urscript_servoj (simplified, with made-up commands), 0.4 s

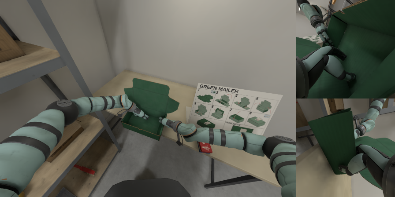R joints 42 56 -71 111 -8 -33 53, 482 -128 39, 62 1 -79, 38 87 31, 16, tips 14 26 103, 18 54 105, 3 55 106. L joints 80 28 -100 57 -45 46 57, 539 19 15, 27 -15 -95, 43 90 -1, 57, tips 11 -7 104, 16 -77 104, 3 -75 105. Torso joints 263. Base. Head -3 39. Camera 130 -4 613, 71 -4 -71, -5 -100 1
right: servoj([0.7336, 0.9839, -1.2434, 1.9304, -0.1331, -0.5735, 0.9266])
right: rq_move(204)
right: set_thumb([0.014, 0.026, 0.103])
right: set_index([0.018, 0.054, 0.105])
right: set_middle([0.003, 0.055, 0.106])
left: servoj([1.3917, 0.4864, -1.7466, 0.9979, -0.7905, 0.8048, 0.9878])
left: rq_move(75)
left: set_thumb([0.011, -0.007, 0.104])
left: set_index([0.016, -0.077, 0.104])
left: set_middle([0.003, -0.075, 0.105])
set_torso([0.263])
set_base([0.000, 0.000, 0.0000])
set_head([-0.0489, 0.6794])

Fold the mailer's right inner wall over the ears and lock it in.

right: servoj([0.7091, 0.9874, -1.2165, 1.9257, -0.1613, -0.5397, 0.9325])
right: rq_move(252)
right: set_thumb([0.017, 0.051, 0.092])
right: set_index([0.016, 0.035, 0.097])
right: set_middle([0.004, 0.041, 0.100])
left: servoj([1.3847, 0.4720, -1.7544, 0.9767, -0.7968, 0.8004, 0.9858])
left: rq_move(71)
left: set_thumb([0.013, -0.005, 0.104])
left: set_index([0.018, -0.075, 0.105])
left: set_middle([0.003, -0.076, 0.105])
set_base([0.000, 0.000, -0.0002])
